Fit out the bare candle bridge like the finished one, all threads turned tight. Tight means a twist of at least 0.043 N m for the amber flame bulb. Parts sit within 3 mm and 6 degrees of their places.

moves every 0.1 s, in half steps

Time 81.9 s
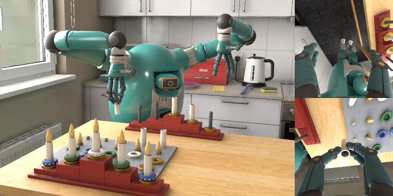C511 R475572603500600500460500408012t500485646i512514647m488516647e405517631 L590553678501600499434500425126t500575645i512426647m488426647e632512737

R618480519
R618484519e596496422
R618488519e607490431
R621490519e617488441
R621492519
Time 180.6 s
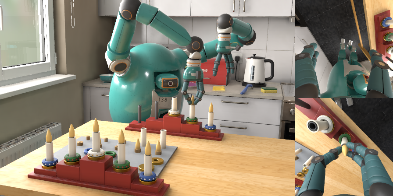C511 R549577623500600500590500543006t500488645i512514646m488509646e483483626 L590553678500600499434500425126t500575645i512426647m488426647e632512737

R500500503500480500500t500503499i500497499m500499500
R500500503502448501500t500499500i500501500m500501500
R502500501502414501500t500498500i500502500m500502500
R500500500501396498500t500497500i500503500m500504500e491522476
R500500500501394498500t500497500i500504500m500505500
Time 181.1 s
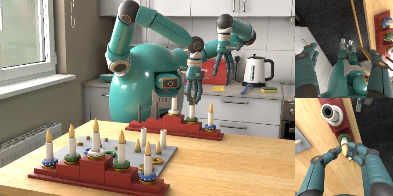C511 R549577623500600500552500585010t500486646i512517647m488510646e482487622 L590554678500600499434500425126t500575645i512426647m488426647e632513737

R502500501500394500500
R503500500500396500500i500501500m500503500
R501500498501396498500i500498500m500502500
R501500498501404498500m500501500
R502500501501440498500m500499500
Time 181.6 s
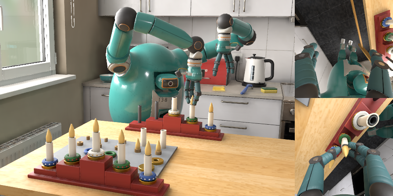C511 R550577624500600500459500591016t500484646i512518647m488515646e480494615 L590553678500600499434500425126t500575645i512426647m488426647e632513737

Rm500499500
R500500500
hold
Rt500505500i500496500m500497500
R500500500500504500500t500506500i500495500m500496500
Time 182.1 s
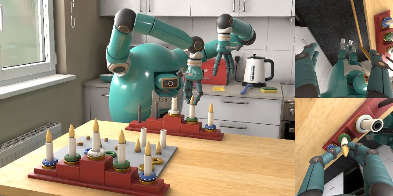C511 R550577624500600500451500587012t500486646i512515647m488514646e479495615 L590553678500600499434500425126t500575645i512426647m488426647e632512737

R500500500500508500500t500506500i500495500m500501500
R500500500499516502500t500501500i500498500e504490508
R500500500499526502500t500505497i500497498m500496498
R500500500500540500500t500509496i500494498m500492498
R498502499500554500500t500508496m500493498
